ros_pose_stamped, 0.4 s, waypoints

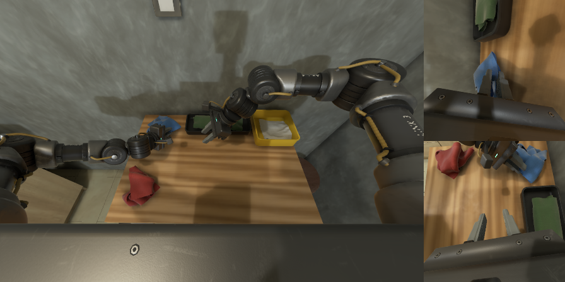R 475 26 133, 1 58 -82, 99 13 10, 36. L 586 219 29, 80 -27 -53, -50 16 -85, 13. Base. Head 0 55. Camera 122 0 603, 57 0 -82, 0 -100 0
right_pose: {position: {x: 0.4753, y: 0.0264, z: 0.1334}, orientation: {x: -0.618, y: -0.725, z: -0.234, w: 0.194}}
right_gripper: {position: 0.0363}
left_pose: {position: {x: 0.5856, y: 0.2186, z: 0.0294}, orientation: {x: -0.512, y: 0.709, z: -0.396, w: 0.280}}
left_gripper: {position: 0.0129}
base: {forward: 0.0000, left: 0.0000, turn_left: 0.000}
head: {pan: 0.001, tilt: 0.961}

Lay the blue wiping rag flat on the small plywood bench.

right_pose: {position: {x: 0.4756, y: 0.0265, z: 0.1335}, orientation: {x: -0.618, y: -0.725, z: -0.234, w: 0.194}}
left_pose: {position: {x: 0.5815, y: 0.2199, z: 0.0249}, orientation: {x: -0.512, y: 0.708, z: -0.396, w: 0.281}}
left_gripper: {position: 0.0009}
base: {forward: 0.0002, left: 0.0000, turn_left: 0.000}
